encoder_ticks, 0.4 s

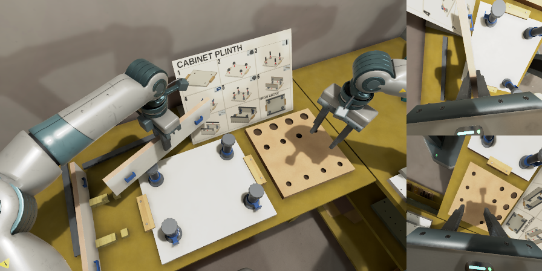R joints 127 65 -113 119 -72 92 125, 485 -370 179, 0 0 -100, 96 29 0, 60. L joints 115 22 -106 87 113 -86 -5, 640 88 188, 0 0 -100, -91 -41 0, 14. Torso joints 605. Base. Camera 245 114 817, 50 -19 -84, -37 -93 -1
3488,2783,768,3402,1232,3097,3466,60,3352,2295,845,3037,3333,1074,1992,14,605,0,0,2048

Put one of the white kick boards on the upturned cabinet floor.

3488,2783,768,3402,1232,3097,3467,60,3304,2203,881,2931,3307,1055,1775,0,605,0,0,2048
